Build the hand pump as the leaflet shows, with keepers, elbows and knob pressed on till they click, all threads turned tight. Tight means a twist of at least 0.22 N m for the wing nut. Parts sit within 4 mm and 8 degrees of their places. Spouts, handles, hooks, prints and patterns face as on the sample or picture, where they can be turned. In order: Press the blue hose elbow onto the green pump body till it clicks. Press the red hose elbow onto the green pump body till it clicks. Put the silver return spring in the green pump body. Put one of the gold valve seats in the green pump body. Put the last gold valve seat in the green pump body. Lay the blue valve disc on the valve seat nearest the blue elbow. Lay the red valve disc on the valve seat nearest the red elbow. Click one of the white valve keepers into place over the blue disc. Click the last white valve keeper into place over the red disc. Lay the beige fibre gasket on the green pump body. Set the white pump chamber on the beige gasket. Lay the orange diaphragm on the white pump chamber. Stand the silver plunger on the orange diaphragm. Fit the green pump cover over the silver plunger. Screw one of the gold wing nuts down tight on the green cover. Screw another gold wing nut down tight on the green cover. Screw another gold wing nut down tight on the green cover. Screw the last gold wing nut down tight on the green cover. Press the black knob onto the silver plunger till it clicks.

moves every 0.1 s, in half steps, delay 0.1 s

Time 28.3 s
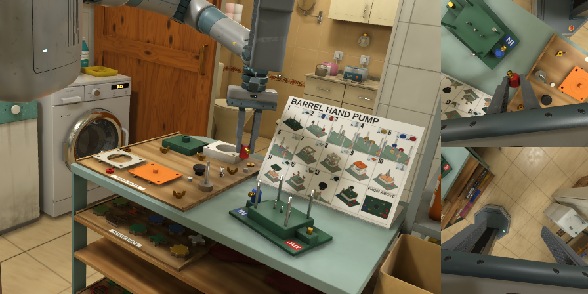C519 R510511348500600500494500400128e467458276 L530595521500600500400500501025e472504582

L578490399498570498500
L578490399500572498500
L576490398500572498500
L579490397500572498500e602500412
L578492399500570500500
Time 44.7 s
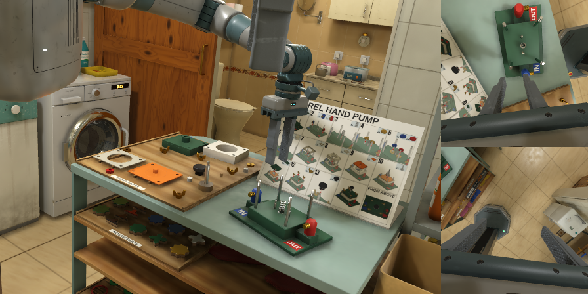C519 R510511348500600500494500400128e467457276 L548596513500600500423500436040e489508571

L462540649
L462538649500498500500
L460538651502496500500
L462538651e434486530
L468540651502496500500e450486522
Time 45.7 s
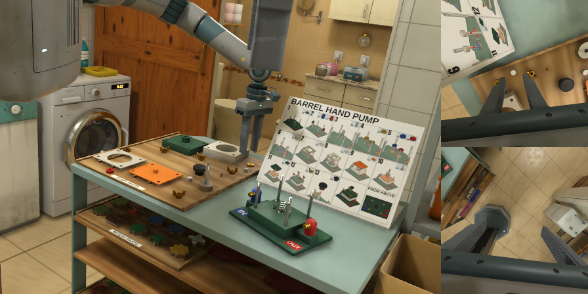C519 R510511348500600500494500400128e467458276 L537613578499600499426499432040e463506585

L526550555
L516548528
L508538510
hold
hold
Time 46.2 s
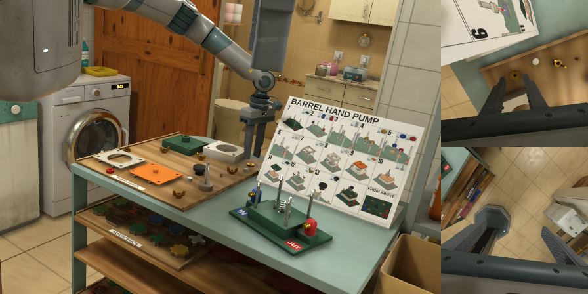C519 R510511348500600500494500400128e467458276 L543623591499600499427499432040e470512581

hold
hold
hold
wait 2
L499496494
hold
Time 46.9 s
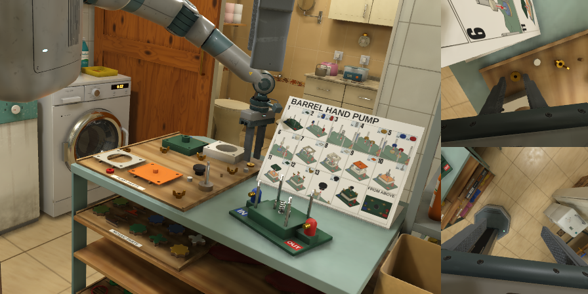C519 R510511348500600500494500400128e467458276 L543625591500600500427500432040e470513581

hold
hold
L497508497
L495520497
L493528496
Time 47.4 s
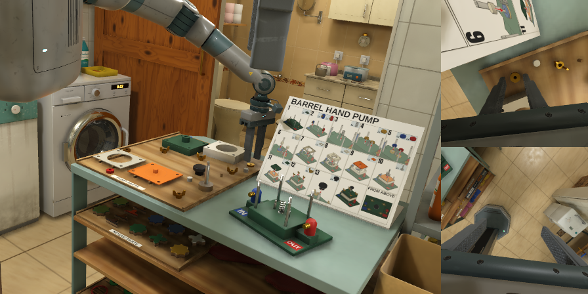C519 R510511348500600500494500400128e467458276 L543625590500600500427500432040e470513581

L495526497
L497518497
L498508500500500500480
hold
hold
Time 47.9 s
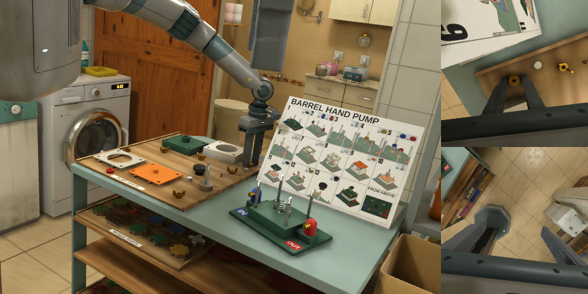C519 R510511348500600500494500400128e467458276 L542630590500600500427500432025e472515580

L498496498
L498494498
L497480495500500498494
L495464493
L486448478
L474440459
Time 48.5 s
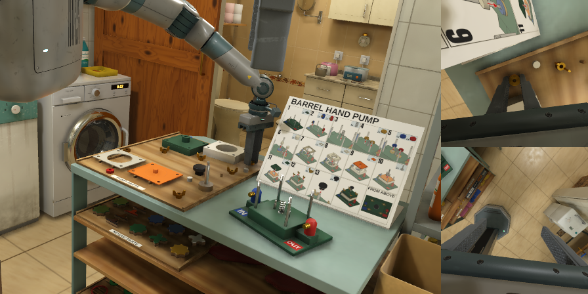C519 R510511348500600500494500400128e467458276 L542627589500600500427500432025e470514581

L465440427500502502500
L464442396
L476444370500504502500
L489444356e504482501
L505444349498504500500e529492490
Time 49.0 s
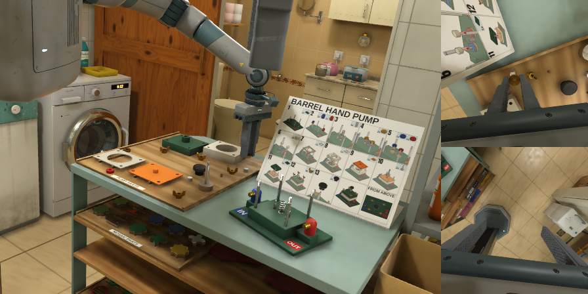C519 R510511348500600500494500400128e467458276 L536615571500600500426500433025e463507585

L518444348e547496482
L526444348498504502500e561502475
L528444350e573504467
L530444349500504500500
L530444351500504500500
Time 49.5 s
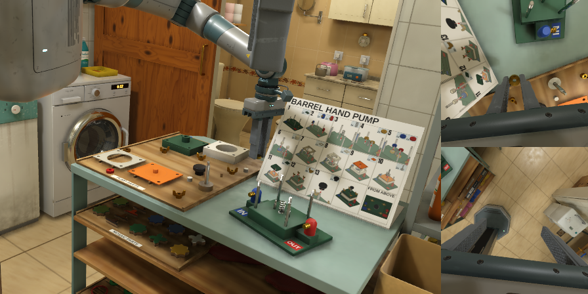C519 R510511348500600500494500400128e467458276 L541603539500600500425500434025e471506582

L530448351
L529452353
L526472358498502500500e593508435
L525496370498504500500
L519530398
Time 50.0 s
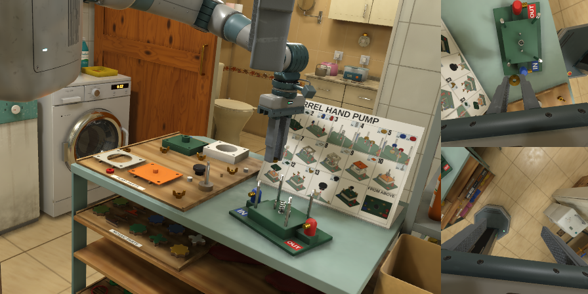C519 R510511348500600500494500400128e467457276 L547594508500600500423500436025e489508571

L513558425
L506574456
L503576478
L500566492
L498552498
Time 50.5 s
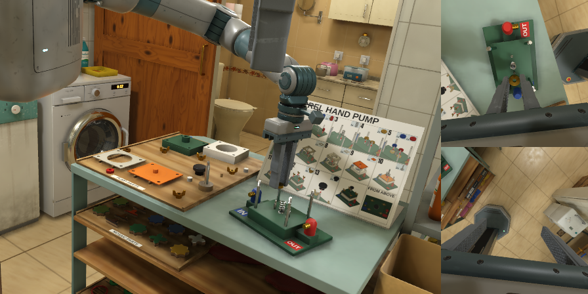C519 R510511348500600500494500400128e467457276 L550607495499600500422499437025e500515560

L498530500
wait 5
L498498502
hold
L497498503
hold
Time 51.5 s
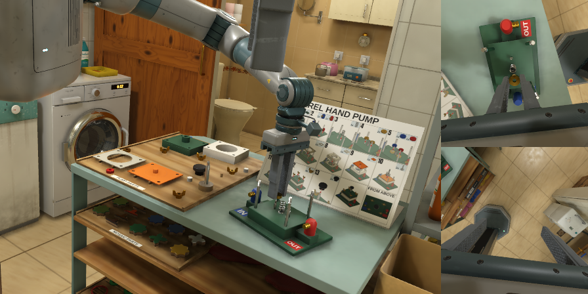C519 R510511348500600500494500400128e467457276 L550613495500600499422500437025e500518559

L498498502
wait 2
L498502500
L498506500
L498508500502500500500
L498510500
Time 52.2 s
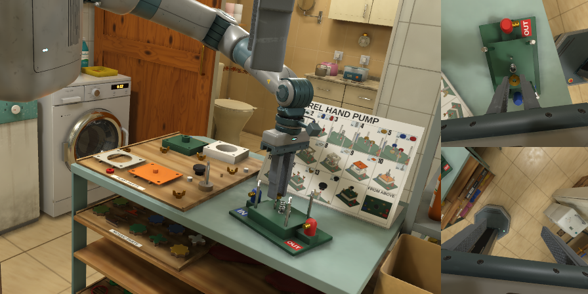C519 R510511348500600500494500400128e467457276 L550613495500600499422500437025e500518559

L498510500
L498512500
L498512500
L498512500
L498512500
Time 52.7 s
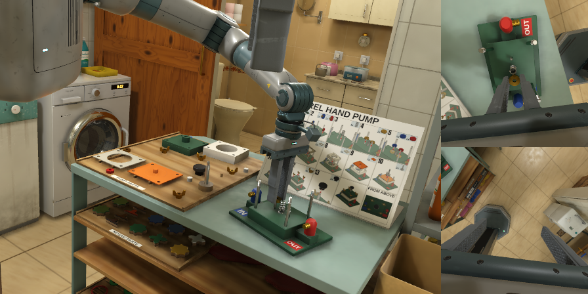C519 R510511348500600500494500400128e467457276 L550616495500600500422500437025e500520558

L498510502
L498510502
L498510502
L498512500
L498512500
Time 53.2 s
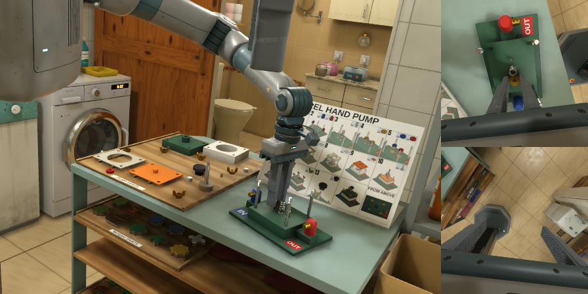C519 R510511348500600500494500400128e467457276 L550619495500600500422500437025e500521558

L498512500
L498510502
L498508502
hold
hold
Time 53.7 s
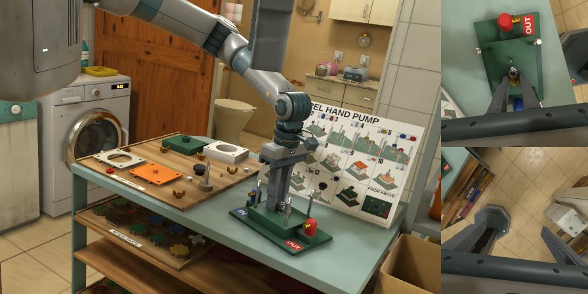C519 R510511348500600500494500400128e467457276 L550621495500600500422500437025e500523557

hold
hold
hold
L496500499
hold
hold
L498502500500500500511
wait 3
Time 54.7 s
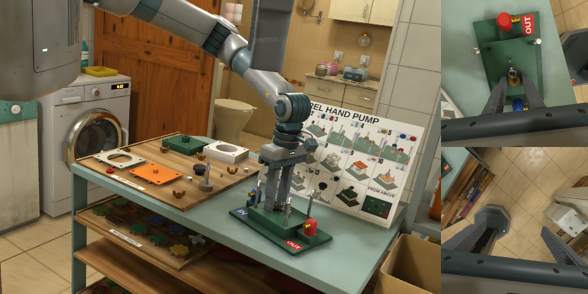C519 R510511348500600500494500400128e467457276 L550622495500600500422500437036e500523557

L498490500
L498476500
L498448502e502470511
L495416503e500454516
L485390513500496500495
L468378525500492500500
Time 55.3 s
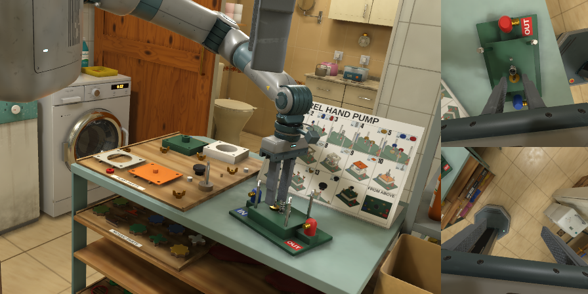C519 R510511348500600500494500400128e467458276 L550615495500600500422500437036e500519559

L442392548500486500500
L416420571500480500500
L398456588500476500500
L388488598500472502500
L383506599500472502500
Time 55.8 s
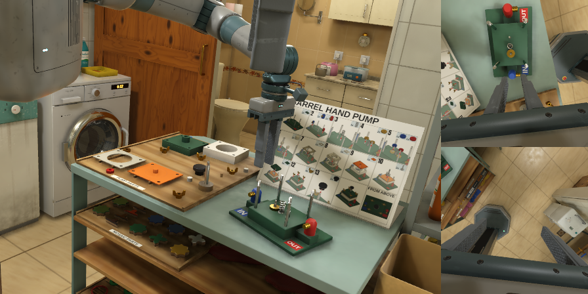C519 R510511348500600500494500400128e467457276 L537595506501600500430501429031e487508572

L383516601500470502500
L381516598500472502500
L383516599500472500500
L381516598500472500500
L381516598500470500500
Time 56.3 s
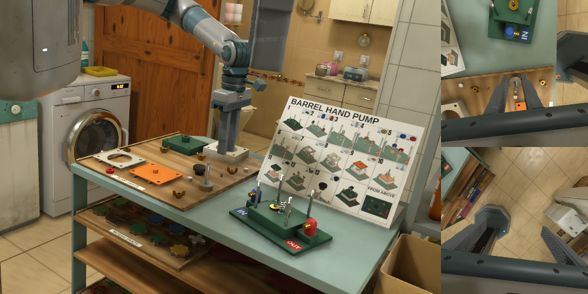C519 R510511348500600500494500400128e467457276 L513598527500600500446500416031e459503587

L381516598500470502500
L383516599502470502500
L383516599502472500500e371448508
L383516599500472500500e373446498
L383516599500472500500e375446492
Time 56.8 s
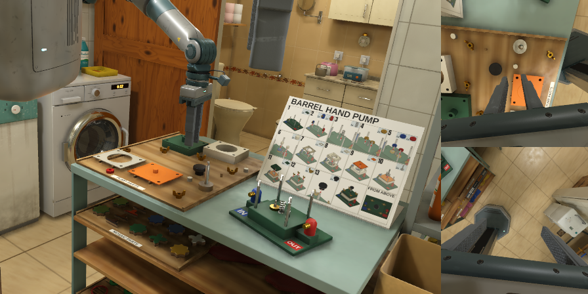C519 R510511348500600500494500400128e467457276 L489601549500600500466500406031e429492592

L381514598500470500500e387444485
L381516598502470500500e396448481
L383516599500470500500e407450477
L383516599500472500500e415456475
L383516599500472500500e424456475
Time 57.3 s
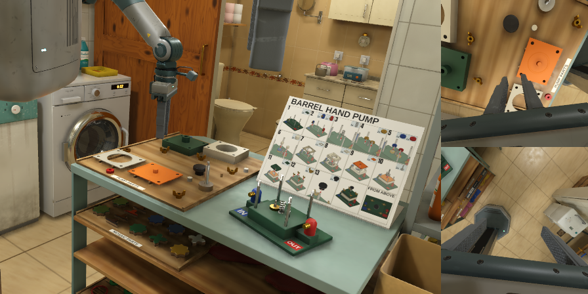C519 R510511348500600500494500400128e467458276 L464605570500600500487500401031e404480590

L386522595502472500500e439466478
L393532591502474500500e460482485
L411552574502478500500e484506496
L434572555500484500500
L460576534500490500500
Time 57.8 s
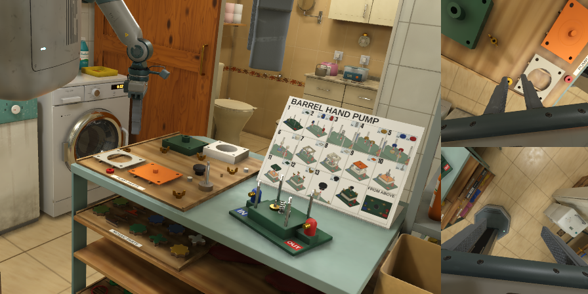C519 R510511348500600500494500400128e467457276 L441611590500600500507500400031e392474585

L478566517
L490544508
hold
L497506497502500500500
hold
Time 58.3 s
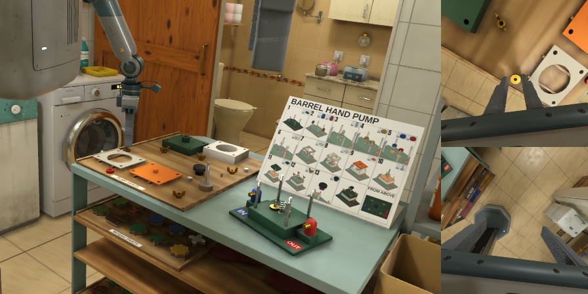C519 R510511348500600500494500400128e468457276 L436624595500600499511499401031e399481588

hold
hold
L498508498
L499520496
L497528495
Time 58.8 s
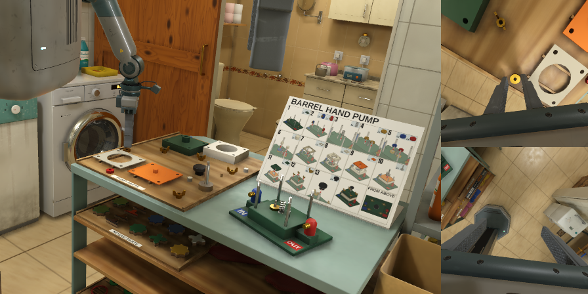C519 R510511348500600500494500400128e467457276 L436625595500600500511500401031e399481588

L498526498
L498516498
L498508498500500500489
hold
hold
